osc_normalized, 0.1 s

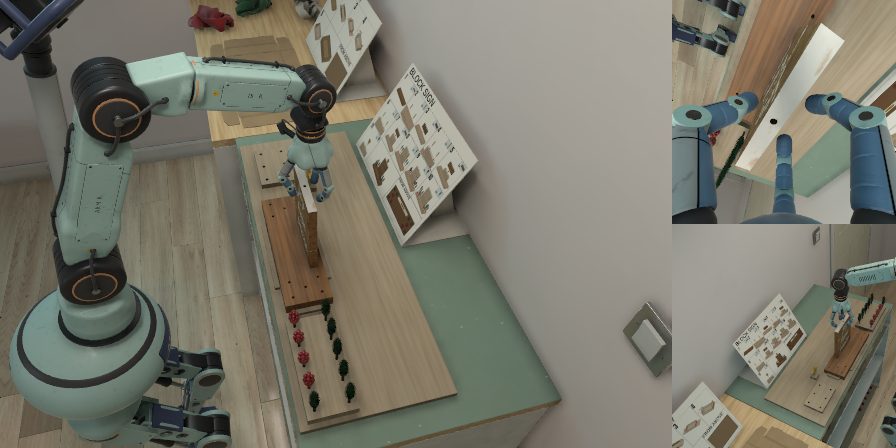R 427 90 228, -3 1 -100, 100 0 -3, 51, tips 0 -37 147, 28 16 146, -28 16 146. Base. Camera 257 -720 1033, 18 64 -74, 97 -25 2

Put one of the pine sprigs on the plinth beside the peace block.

[0.000, 0.000, 0.057, 0.000, 0.000, 0.000, 0.44, 0.000, 0.017, 0.001, 0.000, 0.000, 0.000, 0.000, 0.000, 0.000, 0.000, 0.000, 0.000]
